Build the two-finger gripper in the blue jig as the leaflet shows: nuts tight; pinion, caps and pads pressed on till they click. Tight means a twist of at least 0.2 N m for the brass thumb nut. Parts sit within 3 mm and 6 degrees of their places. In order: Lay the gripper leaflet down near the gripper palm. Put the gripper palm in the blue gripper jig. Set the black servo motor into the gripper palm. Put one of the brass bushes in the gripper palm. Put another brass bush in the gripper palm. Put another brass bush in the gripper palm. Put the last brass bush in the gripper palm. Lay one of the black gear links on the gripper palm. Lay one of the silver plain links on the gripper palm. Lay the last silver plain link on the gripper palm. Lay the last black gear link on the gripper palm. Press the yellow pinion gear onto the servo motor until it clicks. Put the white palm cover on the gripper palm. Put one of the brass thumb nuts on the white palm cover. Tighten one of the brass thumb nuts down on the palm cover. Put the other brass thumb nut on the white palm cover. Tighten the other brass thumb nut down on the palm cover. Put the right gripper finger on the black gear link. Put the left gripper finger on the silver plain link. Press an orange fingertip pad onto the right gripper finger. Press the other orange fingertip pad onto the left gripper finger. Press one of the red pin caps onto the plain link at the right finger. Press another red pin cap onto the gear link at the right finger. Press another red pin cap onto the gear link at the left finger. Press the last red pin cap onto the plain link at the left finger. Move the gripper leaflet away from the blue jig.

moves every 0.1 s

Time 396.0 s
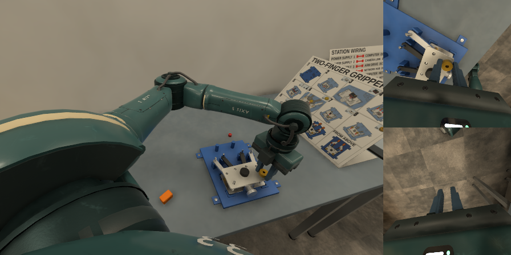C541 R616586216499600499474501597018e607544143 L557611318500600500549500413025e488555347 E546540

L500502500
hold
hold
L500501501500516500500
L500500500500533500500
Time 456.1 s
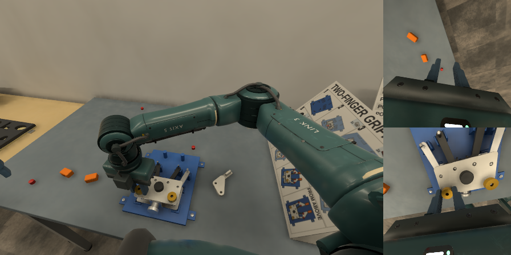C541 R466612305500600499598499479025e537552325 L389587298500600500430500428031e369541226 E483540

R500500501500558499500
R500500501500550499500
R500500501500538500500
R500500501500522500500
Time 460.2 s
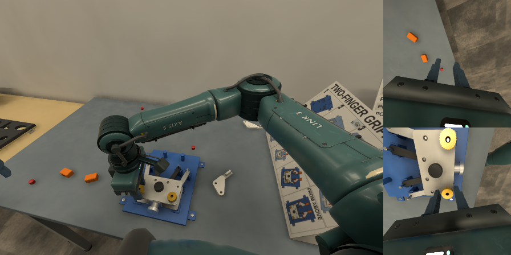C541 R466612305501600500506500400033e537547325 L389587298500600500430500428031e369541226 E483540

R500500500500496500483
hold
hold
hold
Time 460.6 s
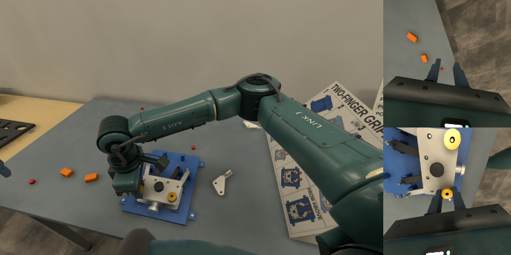C541 R466612305501600499510499400024e537547325 L389587298500600500430500428031e369541226 E483540

R500500501500509500500
R500500501500526500500
R500500501500542500500
R500500501500552500500
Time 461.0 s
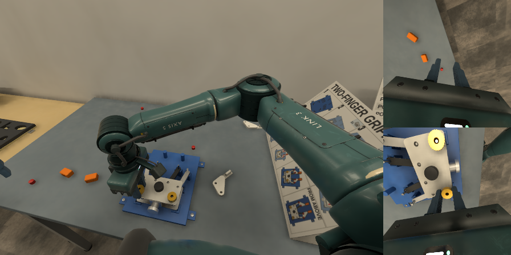C541 R466612305501600499475500403024e537547325 L389587298500600500430500428031e369541226 E483540

R500500501500557500500
R500501501500560500500
R500501501500559500500
R500501501500560500500
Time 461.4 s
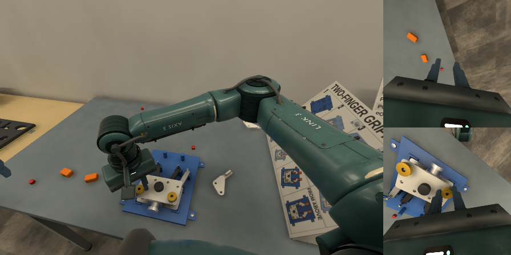C541 R466612305501600499411500454024e537548325 L389587298500600500430500428031e369541227 E483540

R500501501500560500500
R500501501500559500500
R500501501500560500500e500500500
R500501501500560500500
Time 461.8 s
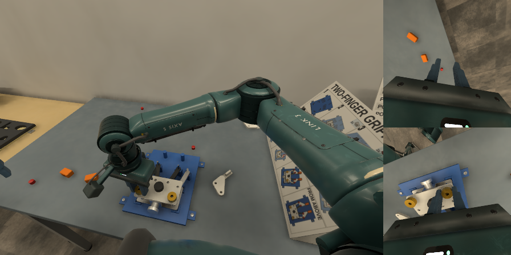C541 R466612305501600499408501540024e537549325 L389587298500600500430500428031e369541227 E483540

R500501501500559500500
R500501501500559500500
R500501501500559500500
R500501501500559500500
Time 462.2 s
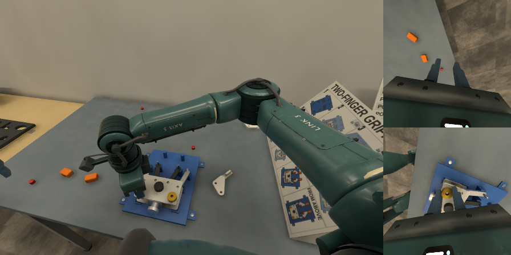C541 R466612305501600499471501596024e537550325 L389587298500600500430500428031e369541227 E483540

R500501501500560500500
R500501501500559500500e499498500
R500501501500560500500
R500501501500560500500
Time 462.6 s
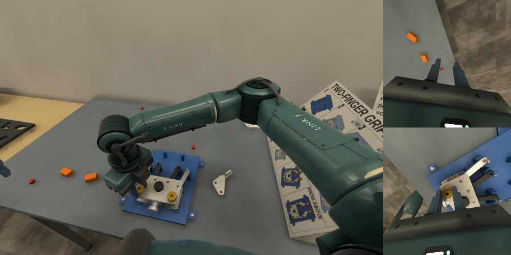C541 R466612305501600499555500583024e537550325 L389586298500600500430500428031e369541227 E483540

R500501501500559500500
R500501501500560500500
R500501501500560500500
R500501501500559500500
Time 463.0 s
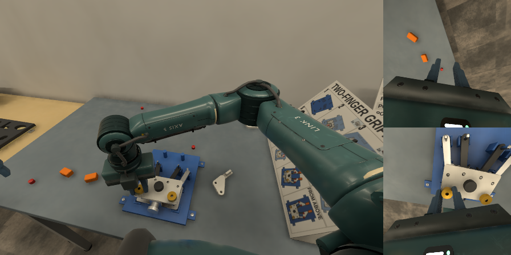C541 R466612305501600500599499511024e537551325 L389586298500600500430500428031e369541227 E483540

R500501501500559500500
R500501501500560500500
R500501501500554500500
R500501501500545500500
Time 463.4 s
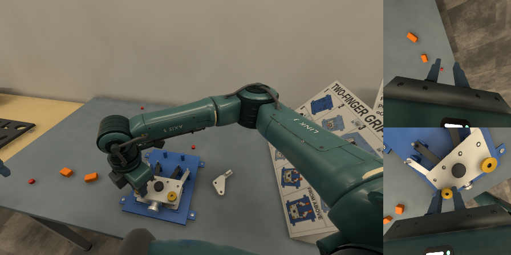C541 R466612305501600500574499433024e537553325 L389586298500600500430500428031e369541227 E483540

R500501501500530500500
R500501501500514500500
hold
hold
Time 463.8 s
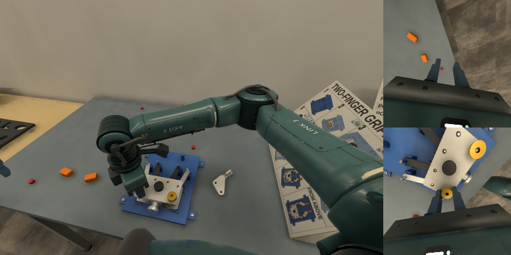C541 R466612305501600500553499415024e537553325 L389586298500600500430500428031e369541227 E483540

R500501501500500500515
R500501501500500500509
hold
hold
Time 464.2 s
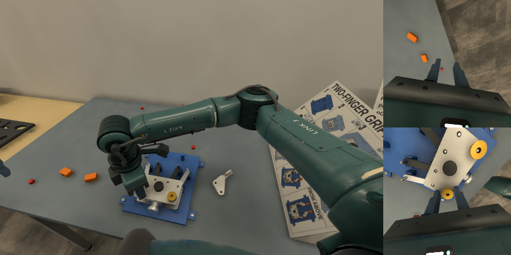C541 R466612305501600500553499415033e537554325 L389586298500600500430500428031e369541226 E483540

R500500500500497500500
R500500500500482500500
R500500500500466500500
R500499500500453500500
